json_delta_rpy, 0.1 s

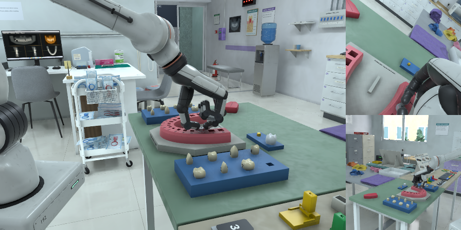R 566 140 52, 0 0 -100, 94 35 0, 0, tips 25 51 154, 26 81 157, 9 62 96, -14 59 85, -31 57 78. Base. Camera 571 -543 301, -12 95 -28, 99 12 -2

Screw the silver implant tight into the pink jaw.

{"arm": {"position": {"x": -0.5, "y": -0.2, "z": 0.1}, "rotation": {"roll": 0.0, "pitch": 0.2, "yaw": -4.1}, "ring": {"ring_x": -0.9, "ring_y": -0.2, "ring_z": -0.5}, "little": {"little_x": 0.6, "little_y": 1.0, "little_z": -0.8}}}
